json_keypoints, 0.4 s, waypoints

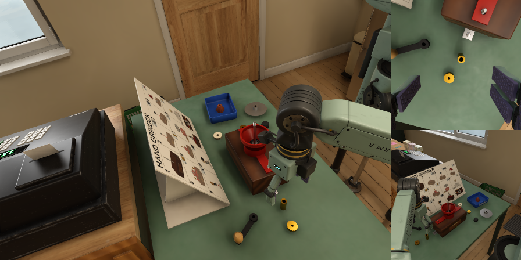R 651 45 129, 0 -1 -100, -99 -14 0, 96. Base. Camera 915 273 672, -23 -69 -69, -87 46 -17
{"arm": {"points": [650.5, 45.2, 249.1, 707.9, 52.4, 129.2, 593.4, 36.8, 129.1]}, "base": [0.0, 0.0, 0.000]}

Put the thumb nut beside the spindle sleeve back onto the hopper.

{"arm": {"points": [661.1, 91.2, 175.7, 717.9, 79.6, 55.8, 604.5, 101.7, 55.6]}}
